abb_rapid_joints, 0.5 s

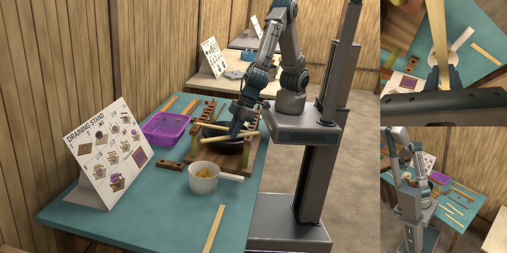R joints -44 27 17 107 -35 35 62, 394 436 225, 32 13 -94, -39 92 0, 19. Torso joints 532. Base. Camera 552 1534 771, 0 -90 -43, -100 -2 4
MoveAbsJ [-43.7,27.3,17.0,106.8,-35.1,34.9,61.8], vmax, fine, tool0;
g_MoveTo 18.7;
Set_torso [532.3];
Set_base [0.0,0.0,0.0];

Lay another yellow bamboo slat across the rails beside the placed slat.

MoveAbsJ [-41.5,13.9,8.1,123.6,-32.7,35.0,79.0], vmax, fine, tool0;
g_MoveTo 0.0;
